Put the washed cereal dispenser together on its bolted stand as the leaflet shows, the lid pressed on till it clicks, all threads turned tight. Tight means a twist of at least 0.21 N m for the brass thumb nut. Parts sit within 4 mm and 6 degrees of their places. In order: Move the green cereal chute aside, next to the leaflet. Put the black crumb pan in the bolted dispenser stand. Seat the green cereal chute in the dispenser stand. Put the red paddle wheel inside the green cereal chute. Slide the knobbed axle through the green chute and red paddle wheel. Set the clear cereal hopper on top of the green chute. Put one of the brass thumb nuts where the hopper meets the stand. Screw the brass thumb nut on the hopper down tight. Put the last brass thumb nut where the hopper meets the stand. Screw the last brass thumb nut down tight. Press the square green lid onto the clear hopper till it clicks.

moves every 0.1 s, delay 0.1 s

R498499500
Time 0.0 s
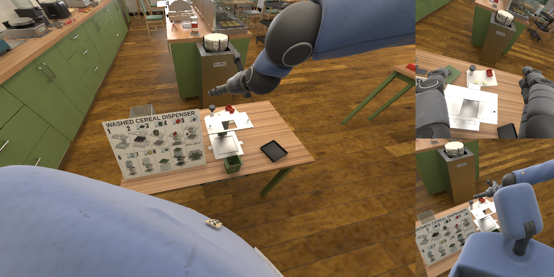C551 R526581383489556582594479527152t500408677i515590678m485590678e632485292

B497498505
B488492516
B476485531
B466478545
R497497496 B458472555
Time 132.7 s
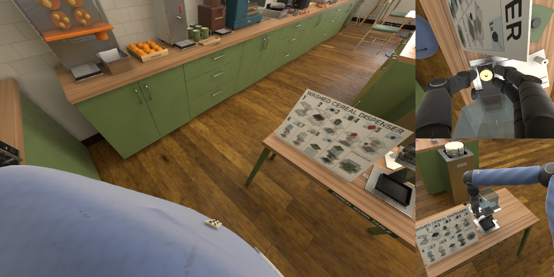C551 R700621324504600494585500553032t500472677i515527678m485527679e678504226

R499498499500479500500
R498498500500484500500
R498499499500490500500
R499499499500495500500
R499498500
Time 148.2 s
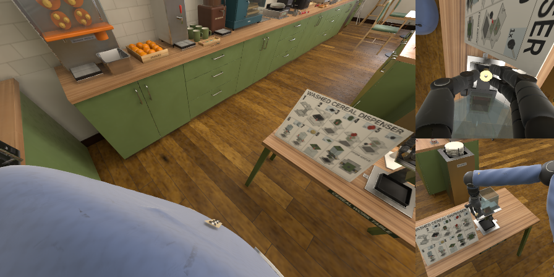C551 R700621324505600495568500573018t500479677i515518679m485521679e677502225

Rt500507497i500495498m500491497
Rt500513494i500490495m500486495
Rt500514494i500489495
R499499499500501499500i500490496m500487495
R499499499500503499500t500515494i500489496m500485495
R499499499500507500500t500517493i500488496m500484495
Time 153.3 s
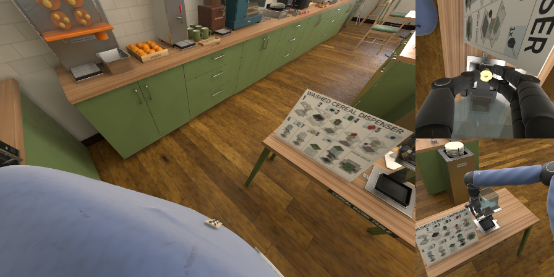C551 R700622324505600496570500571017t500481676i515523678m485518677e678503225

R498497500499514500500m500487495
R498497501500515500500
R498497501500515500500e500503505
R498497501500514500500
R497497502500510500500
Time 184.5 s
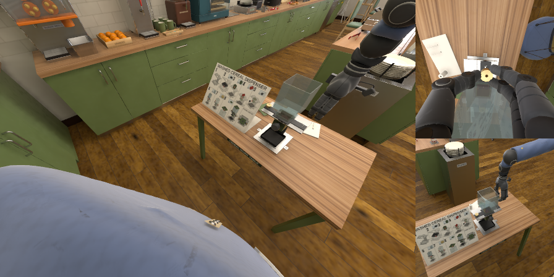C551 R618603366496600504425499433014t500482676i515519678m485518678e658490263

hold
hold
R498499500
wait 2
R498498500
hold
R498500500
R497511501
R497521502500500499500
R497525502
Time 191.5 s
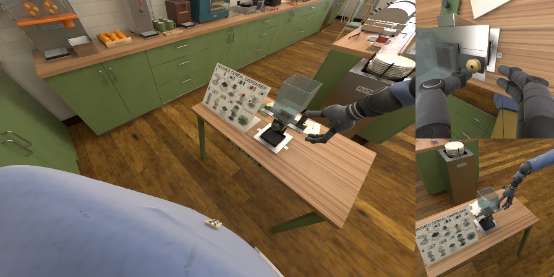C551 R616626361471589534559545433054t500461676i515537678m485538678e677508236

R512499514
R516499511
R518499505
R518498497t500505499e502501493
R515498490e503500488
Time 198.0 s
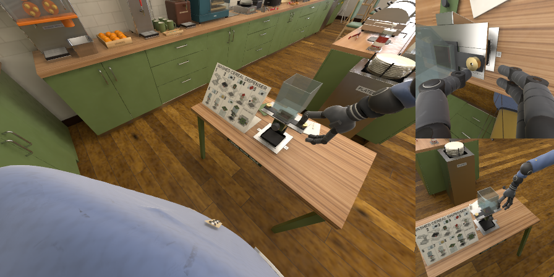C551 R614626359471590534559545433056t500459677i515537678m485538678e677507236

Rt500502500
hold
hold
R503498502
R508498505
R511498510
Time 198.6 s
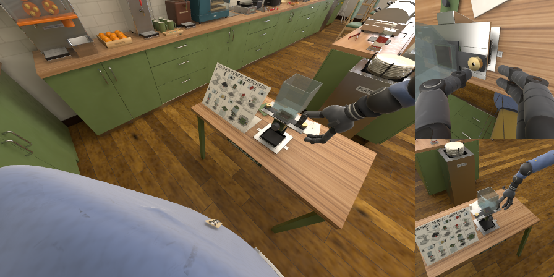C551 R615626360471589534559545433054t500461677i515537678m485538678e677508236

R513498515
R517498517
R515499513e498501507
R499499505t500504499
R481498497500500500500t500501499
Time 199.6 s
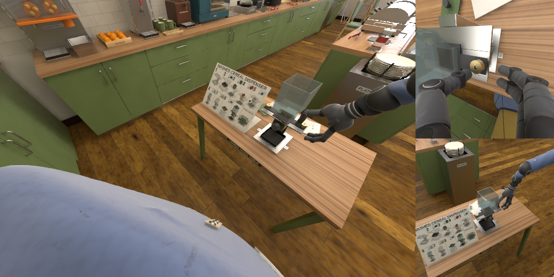C551 R615625361471589534559545433054t500461676i515537678m485538678e677508236

R513500515e498501508
R516499517
R514498513t500504500
R499499505t500504500
R482499497t500501500
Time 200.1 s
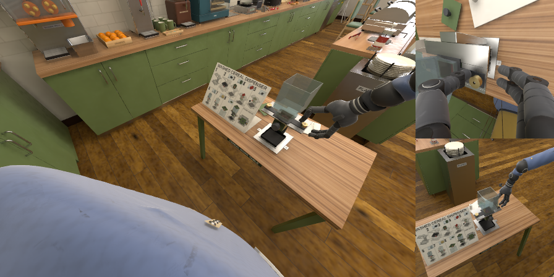C551 R622625367470590533559545433054t500461677i515537678m485538678e676508240

R477498487
R481498480
R493498485
R505499495e502500494
R511500506
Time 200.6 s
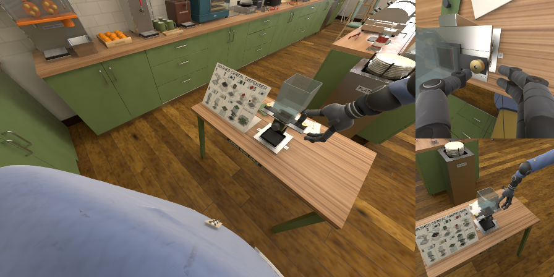C551 R615625361471589534559545433054t500461677i515537678m485538678e677507237

R513499515
R516498517
R515499513t500504499
R499499505
R482498497t500501500
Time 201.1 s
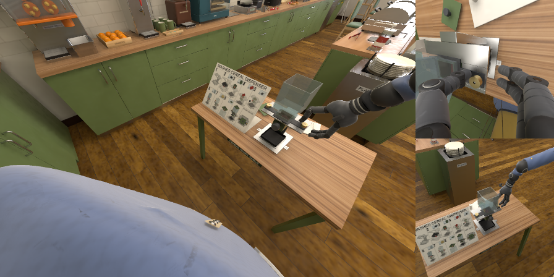C551 R622626367470590533559544433055t500460677i515537678m485538678e677508239

R476498487e501499497
R481498481e503499490
R493498485e504501488
R505499494e503504493
R511499506e501503501
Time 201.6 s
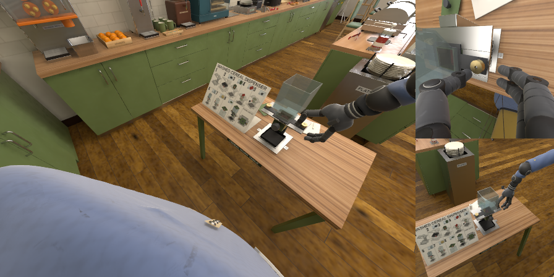C551 R615625361471589534559545433054t500461676i515537678m485538678e677508236

R513499515e499503508
R516499518e498502509
R515499514
R499499505
R482499496
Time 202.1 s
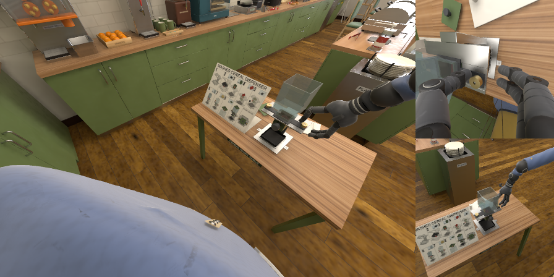C551 R622625367470590533559545433054t500460677i515537678m485538678e676508239

R476498486
R480498480
R488499484
R496499492
R498499497
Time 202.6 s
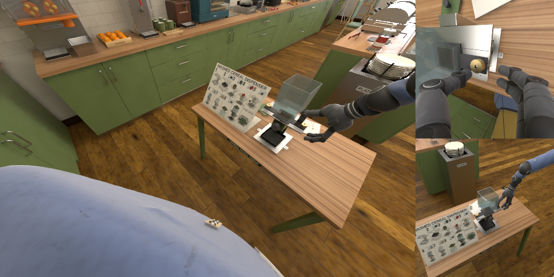C551 R614625361471589534559545433054t500461677i515537678m485538678e677508237

R498499498
hold
hold
hold
R499497502497508500500t500505500i500496500m500495500
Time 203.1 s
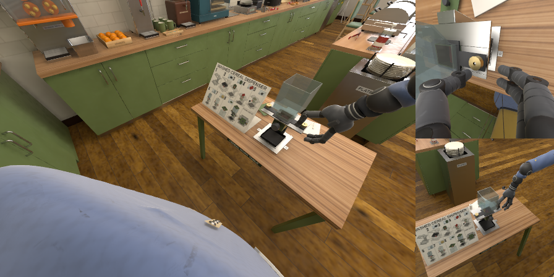C551 R614625360471589534559545433054t500461677i515537678m485538678e677508236

R499495504494515500500e493492513
R499494505492516500500t500505500
R499494505492516499500t500505500i500496500m500496500
R499494505493517499500t500501500i500496500m500496500
R500495505493517499500m500496501
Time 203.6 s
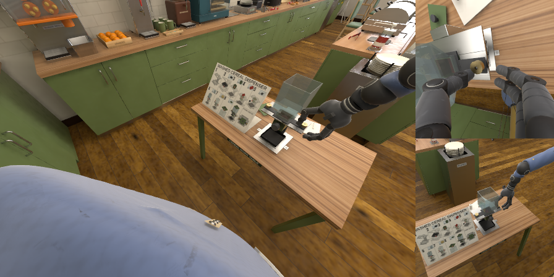C551 R614624362479593529538535415043t500466677i515532678m485532678e674504243

R501496504492517500500t500503499i500501500m500499500
R501495506492517500500t500508498i500498500m500497499
R501496507492517499500t500514496i500494499m500494498e487491523
R502498507491517498500t500514496i500493498m500494498
R502500506489517498500t500509497i500497499m500497499
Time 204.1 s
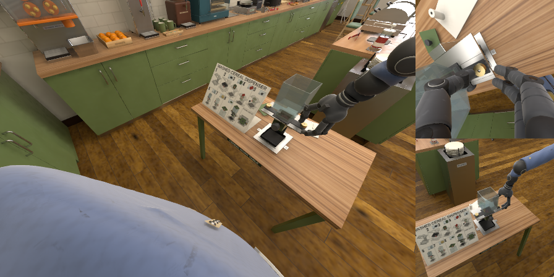C551 R615621365487597522505523403031t500472676i515526677m485525677e669500253

R500501505489517499500t500498501i500503502m500503502
R500502505489517499500t500495502i500504502m500504502
R500502505489516498500t500493502
R499500505490516499500t500496501i500501500
R499497504492516499500
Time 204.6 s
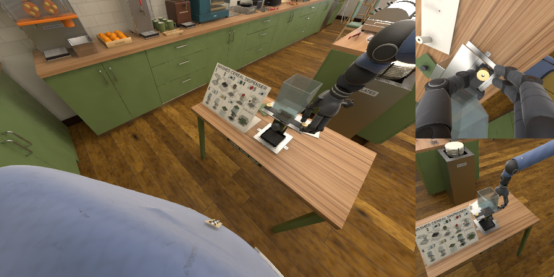C551 R616622367493599508474506404037t500469677i515529678m485528678e662499265

R499497502494512499500
R498498502496508499500t500501500
Rt500502500e494499508
hold
R499498500500500500500
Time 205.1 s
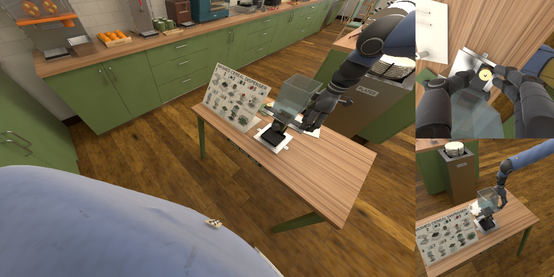C551 R616621368494600503461500408036t500470677i515529678m485528678e659497269

hold
Rt500505500i500496500m500496500
Rt500506500i500495500m500495500
Rt500506500m500495500
Rt500506500i500495500m500495500
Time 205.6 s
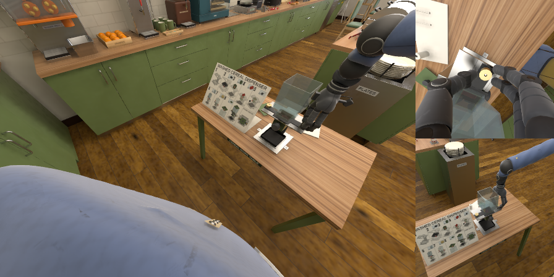C551 R616621368494600503461500408027t500475677i515525678m485524678e659498269

Rt500506500i500495500m500495500
Rt500501500i500495500m500495500
Ri500495500m500495500
Ri500499500m500499500
Rt500510496i500496498m500495498
Rt500518493i500490496m500490496
R499499499500501500500t500524490i500486494m500485494
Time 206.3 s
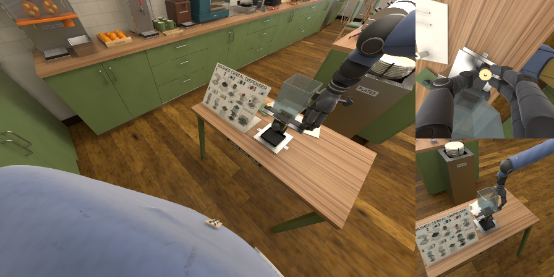C551 R616621368494600503461500408018t500478677i515519678m485518678e659498270

R500498499499506500500t500522491
R501497499499512499500i500486495
R501497499500519499500t500520492
R501498498501525500500
R501498498501528500500
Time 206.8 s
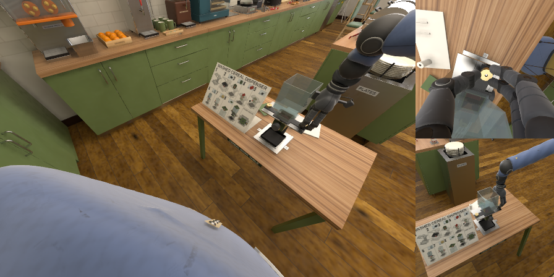C551 R617621368495600503441500419014t500481676i515518677m485518678e661500268

R500498498500528500500e504507499
R500498498500525499500
R500498499500522499500
R499498499500516500500t500518492m500484494
R499498499500509500500
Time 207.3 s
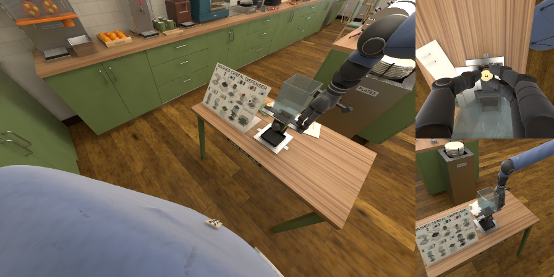C551 R617621368497600505411500454014t500482676i515518677m485519678e662503268

R499498499500504500500
hold
R499498499500501499500
hold
hold
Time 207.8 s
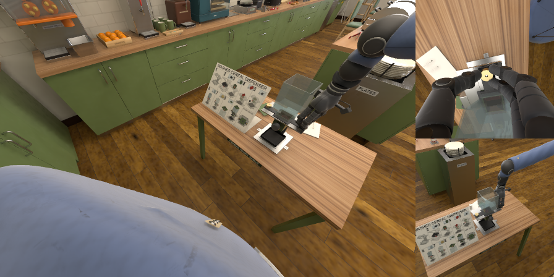C551 R617621368498600506409501459014t500482676i515517677m485519678e662503268

Rt500513494i500490496m500487495
Rt500505499i500497499m500496499
Rt500499500i500501500m500501500
Rt500498500i500502500m500502500
R499498500t500497500i500503500m500503500
Rt500496500i500504500m500503500
Rt500493500i500507500m500506499
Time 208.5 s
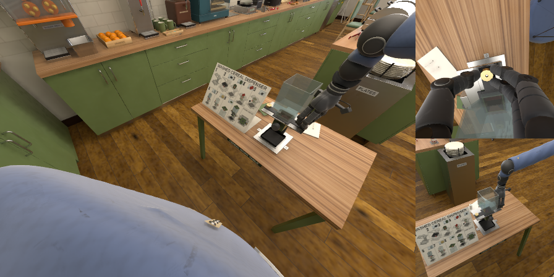C551 R617621368498600506409501459021t500478676i515521678m485523678e662503268

Ri500507500
Ri500504500m500503500
hold
R499499500500498500500t500499500
R499499500500487500500m500499500
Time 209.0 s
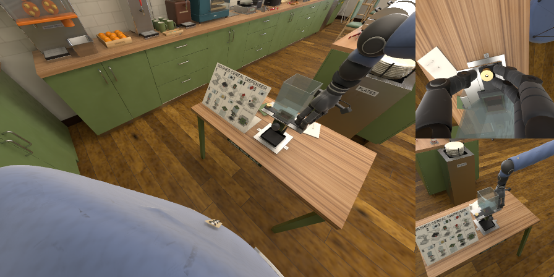C551 R617621368498600506409501458032t500473676i515527678m485527678e662503268

R498499500500474500500e497495501
R498498501499467500500
R498498501499466500500
R498499501500470500500
R498499500500475500500e496494502
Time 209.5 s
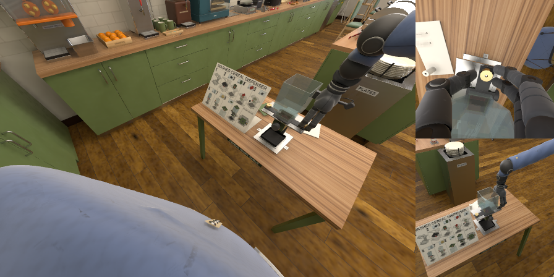C551 R617621368495600503446500416032t500472676i515527678m485527678e660499269

R499498500500484500500
R499498500500492500500
hold
R498498500500499500500
hold
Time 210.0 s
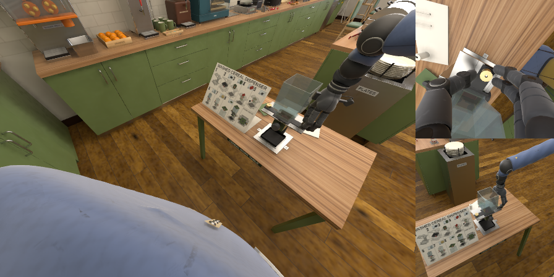C551 R617621368494600502461500408032t500472676i515527678m485527678e658498270

hold
Rt500504500i500497500m500496500
Ri500496500m500495500
Rt500504500m500495500
Rt500504500i500496500m500495500
Rt500504500i500496500m500495500
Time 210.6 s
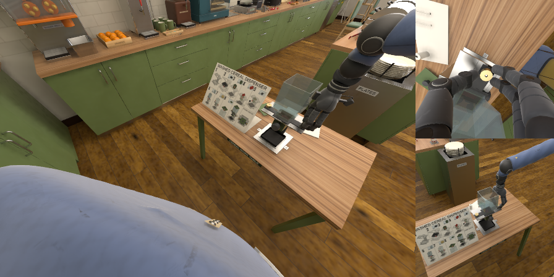C551 R617621368494600502461500408023t500477676i515523678m485522678e658498270

Rt500504501i500496501m500499500
Rt500504500i500496500
Rt500499500i500496500
Rt500499500i500495500
Rt500505498i500497499m500495498
Rt500514496i500492497m500490497
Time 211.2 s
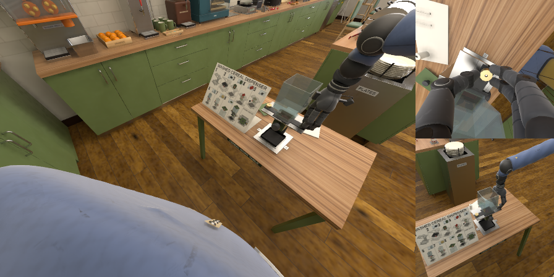C551 R617621368494600502461500408016t500481676i515518678m485520678e658498270

Rt500516494i500490496m500488496
R499499499500501500500i500490496
R498499499500507500500t500514494i500489496m500488496
R498499499500513499500t500515494i500488496m500487496
R498499499501519499500t500517493i500487495m500486495
R498499499501525500500t500519491i500486494m500484494
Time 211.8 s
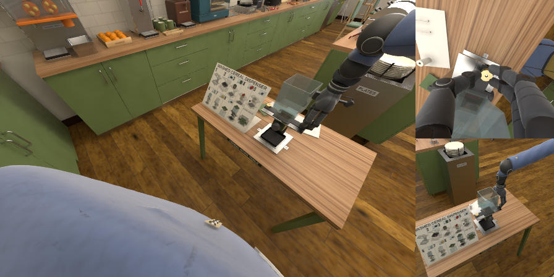C551 R617621368495600503449500414014t500482676i515517678m485520678e659499269

R498499499500528500500t500520491e505509499
R498499499500527500500
R498499499500526500500
R498499499501523500500
R498499499501516500500
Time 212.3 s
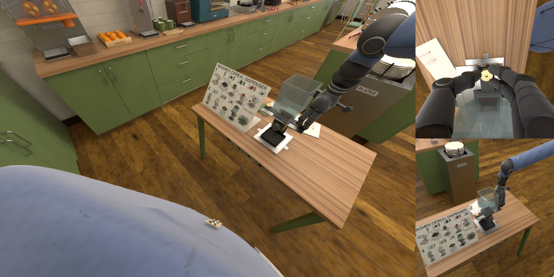C551 R617621368498600506413501451014t500482676i515516677m485520678e662503268

R498499500500510500500e500502501
R498499500
hold
hold
Rt500510496i500494498m500491497
Rt500499500i500499500m500499500
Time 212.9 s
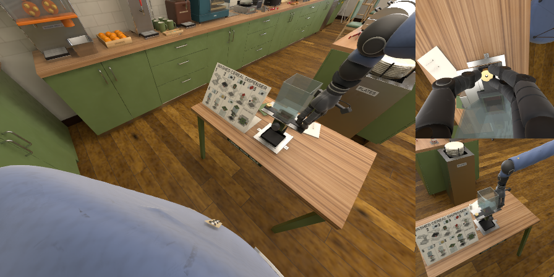C551 R617621368498600506409501458014t500482676i515516677m485520678e662503268

Rt500498500i500501500m500501500
Rt500498500i500503500m500502500
Rt500497500i500505500m500503500
Rt500493500i500509500m500507500
Ri500510501
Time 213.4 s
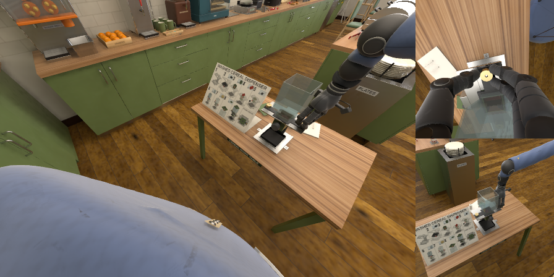C551 R617621368498600506409501459024t500476677i515521677m485524678e662503268

Ri500509501m500502500
Ri500504501
Ri500500501
R499499500500493500500i500498500
R498499500500480500500
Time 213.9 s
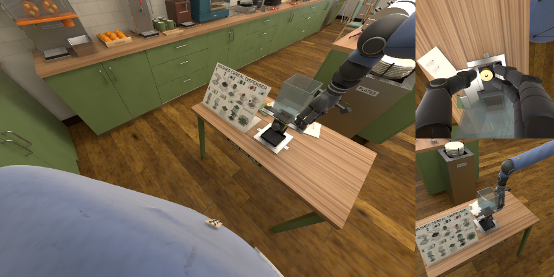C551 R617621368498600506411501455033t500472677i515527679m485527678e662503268

R498499500499470500500
R498498501499466500500e494492504
R498498502500467500500
R499498501500472500500
R499499500500480500500
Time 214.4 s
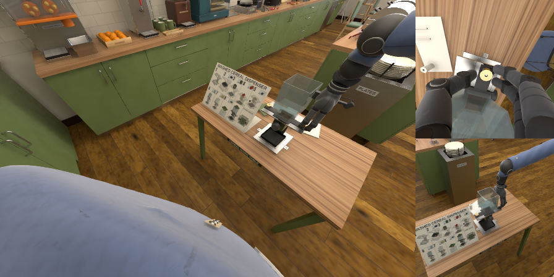C551 R617621368495600503451500413032t500472677i515527678m485526678e659499269

R499499500500489499500
R498498499500495500500
R498498499500498500500
hold
hold
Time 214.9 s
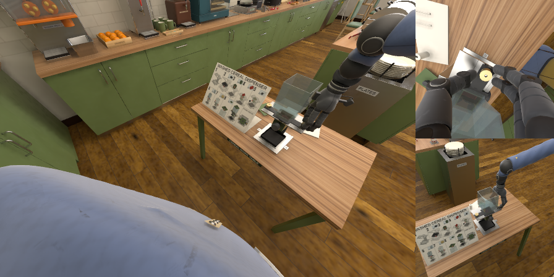C551 R617621368495600502461500408032t500472677i515527678m485526678e659498270

Rt500504500i500495500m500495500
Rt500505500
Rt500505500i500495500m500495500
Rt500505500i500494500m500495500
Rt500505500i500495500m500495500
Rt500502500i500494500m500494500
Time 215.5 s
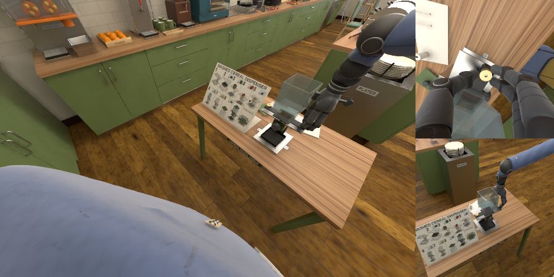C551 R617621368495600502461500408020t500478677i515520678m485521678e659498270

Rt500504498i500497498m500497498
Rt500512495i500491496m500491496
Rt500519492i500487494m500486494
Rt500520491i500486494m500485494
R498498500500501500500i500486495m500484494
R498498500500506500500t500519492
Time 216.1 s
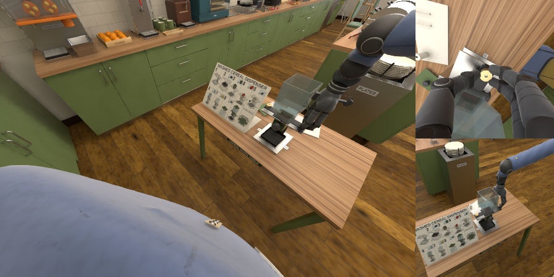C551 R617621368495600502461500408015t500480676i515517677m485519678e659498270

R498498500500512500500
R498498500500520500500e503505499
R498498500501526500500
R498498500501527499500
R498498501501527500500i500490496m500481493
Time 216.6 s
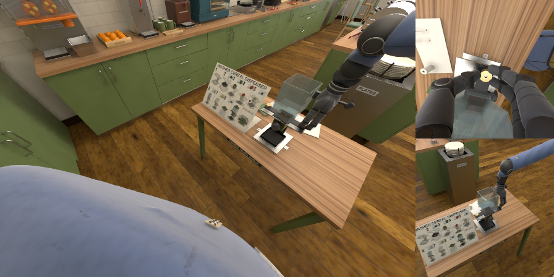C551 R617621368496600504433500426014t500481676i515514677m485521678e660501269

R498498501501526500500
R497497501500523500500e502505501
R497498501500517500500
R497498501501510500500
R497498501501505500500i500492497
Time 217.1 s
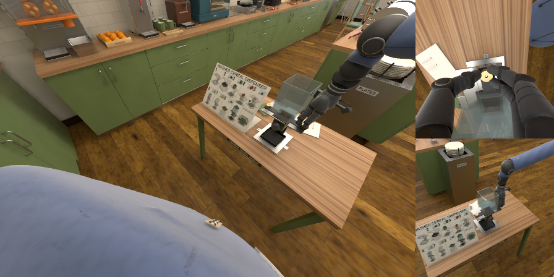C551 R617621367498600505410500456013t500481676i515513676m485521678e662503268

R497498502
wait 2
Rt500509497i500497499m500490497
Rt500501500i500499500m500499500
Rt500499500i500502500m500501500
Rt500497500i500503500m500502500
R497498502500501500500t500497500i500504500m500503500
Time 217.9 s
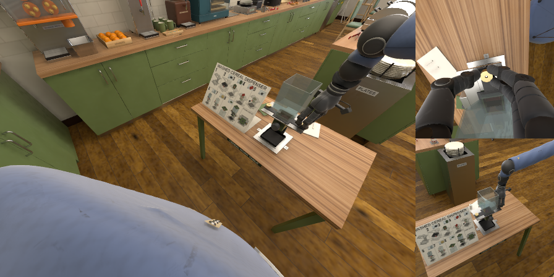C551 R617621368498600506409501459017t500479676i515515677m485523679e662503268

Rt500492499i500512500m500507499
Rt500490500i500517501m500508499
Ri500517501m500506499
Ri500510501
Ri500502500
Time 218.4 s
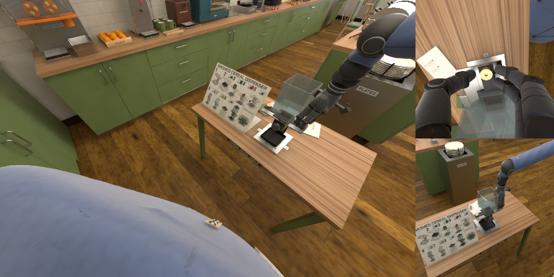C551 R617621368498600506409501459041t500469676i515533678m485531678e662503268

R499487499i500498500
R498467500
R498463500m500499500
R498480499
hold
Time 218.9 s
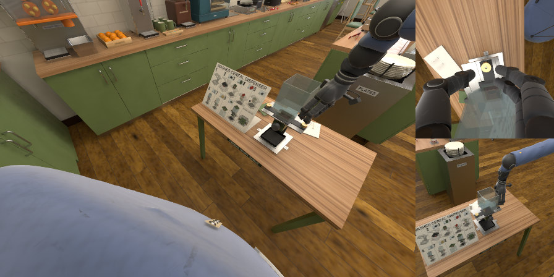C551 R617609368498600506409501459040t500468676i515531678m485531678e661498266

R499500501
hold
hold
R512501503501506502500t500495500i500504500m500505500e505505495
R528505508502512504500
